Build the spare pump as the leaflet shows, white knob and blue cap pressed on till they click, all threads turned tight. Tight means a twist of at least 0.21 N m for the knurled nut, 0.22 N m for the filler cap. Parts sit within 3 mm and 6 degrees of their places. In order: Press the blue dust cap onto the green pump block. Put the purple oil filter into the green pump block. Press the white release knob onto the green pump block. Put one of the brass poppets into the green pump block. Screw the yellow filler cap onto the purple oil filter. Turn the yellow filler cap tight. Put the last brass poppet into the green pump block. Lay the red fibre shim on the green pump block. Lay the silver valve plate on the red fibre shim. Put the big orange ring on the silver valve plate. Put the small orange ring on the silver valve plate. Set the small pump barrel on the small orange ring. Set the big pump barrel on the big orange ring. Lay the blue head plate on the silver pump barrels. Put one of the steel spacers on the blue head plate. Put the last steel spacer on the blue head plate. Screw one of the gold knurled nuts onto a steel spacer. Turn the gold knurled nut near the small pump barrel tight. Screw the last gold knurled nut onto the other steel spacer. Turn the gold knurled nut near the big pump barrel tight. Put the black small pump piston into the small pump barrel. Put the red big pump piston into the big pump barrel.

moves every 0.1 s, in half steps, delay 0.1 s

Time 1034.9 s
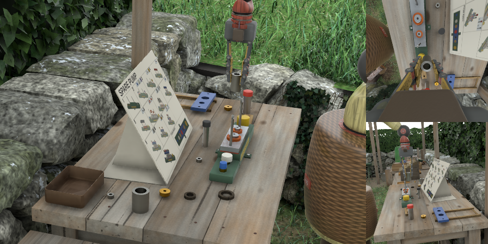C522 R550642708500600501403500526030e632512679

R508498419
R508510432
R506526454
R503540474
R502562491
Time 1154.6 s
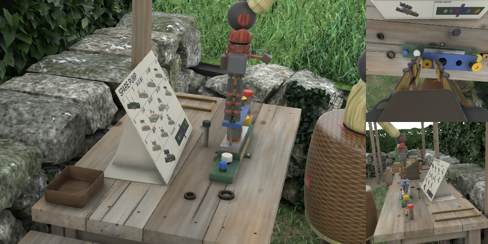C522 R545655664500600500494500600039e623516671

R503498503501392498500
R502496501500392500500
R502496501500392500500
R503496503500392500500
R500498503500392500500
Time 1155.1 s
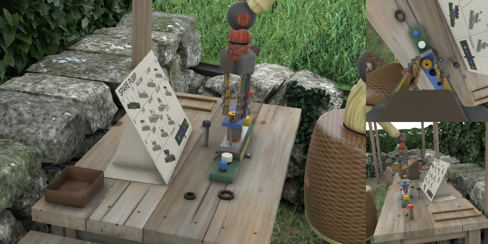C522 R545655664500600500412500547039e623516671

R500498503500392500500
R502498501500400500500
R503498503500438500500
R503496503500478500500
hold
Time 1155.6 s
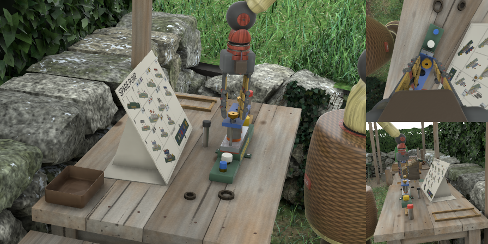C522 R545655664500600500402500481039e623516671

R502496501500500500481
R502498501
hold
hold
hold
hold
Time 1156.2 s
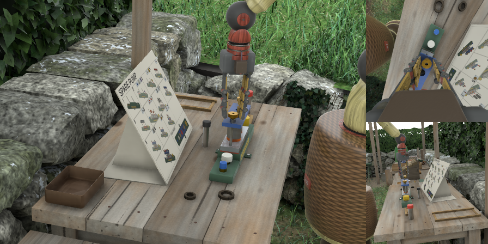C522 R545655664501600500402501481029e622516671

hold
hold
hold
hold
R502496501499508502500
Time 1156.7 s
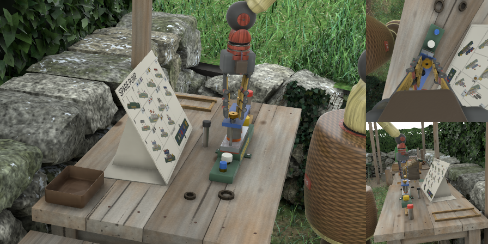C522 R545655664501600500402500481028e622516671

R502496501499546502500
R502496501499586502500
R502496501499604502500
R502496501499606502500
R502496501499608502500
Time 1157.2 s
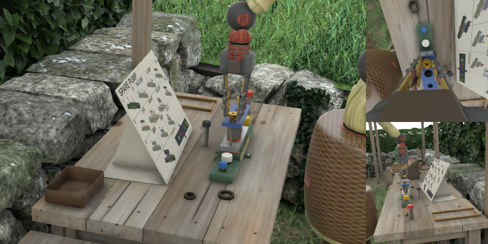C522 R545655664500600500414501551028e623516671

R502496501499608502500
R502496501500608503500
R502496501502608501500
R500496503500608500500
R500496503499608502500
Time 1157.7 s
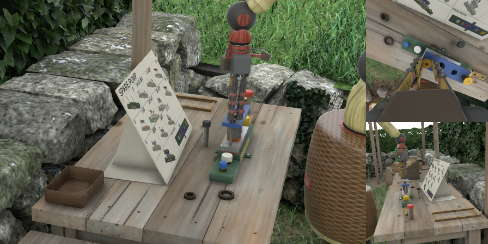C522 R545655664501600500498500600028e623516671

R500496503500608503500
R500496503499610502500
R500496503499610502500
R500496503499608502500
R500496503499608502500
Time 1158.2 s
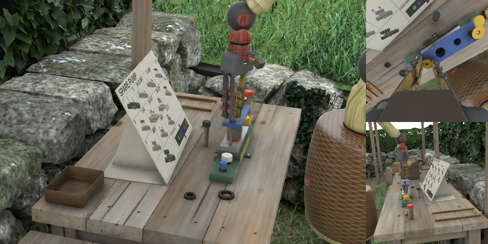C522 R545655664501600500584500554028e623516671

R500496503499608502500
R500496503500608503500
R500496503500608503500
R500496503500608503500
R500496503500608503500
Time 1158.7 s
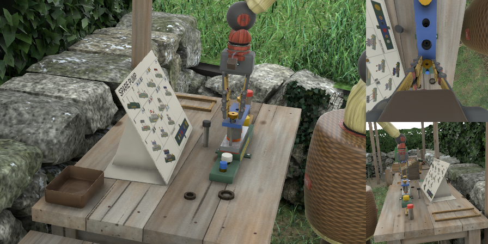C522 R545655664501600500590499457028e622516671

R500496503500608503500
R500494503500600503500
R500494503502564501500
hold
hold
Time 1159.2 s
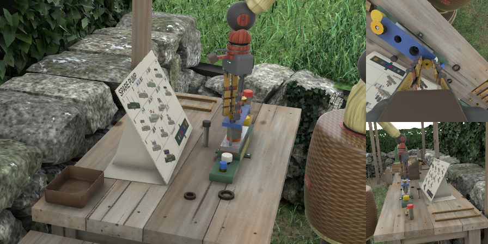C522 R545655664501600499542499409028e622516671

hold
R500494503502500501511
hold
hold
hold
hold
